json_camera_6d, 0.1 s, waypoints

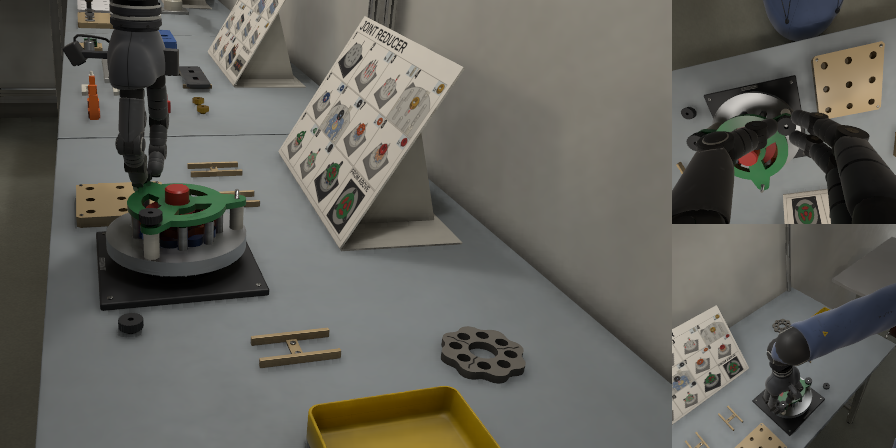R -255 -77 931, -8 91 41, -5 -41 91, 15, tips 0 -20 176, 15 18 178, -15 18 178. Base. Camera 450, 8 -91 -41
{"arm": {"position": [-0.255, -0.077, 0.931], "rotation": [-0.995, -0.052, -0.080, -0.051, -0.415, 0.908], "gripper": 0.015, "thumb": [0.000, -0.020, 0.176], "index": [0.015, 0.018, 0.178], "middle": [-0.015, 0.018, 0.178]}, "base": [0.000, 0.000, 0.000]}

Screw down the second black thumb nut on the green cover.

{"arm": {"position": [-0.256, -0.078, 0.932], "rotation": [-0.861, -0.271, 0.431, 0.502, -0.318, 0.804], "gripper": 0.001, "thumb": [0.000, -0.011, 0.173], "index": [0.015, 0.012, 0.176], "middle": [-0.015, 0.011, 0.176]}, "base": [0.000, 0.000, 0.000]}
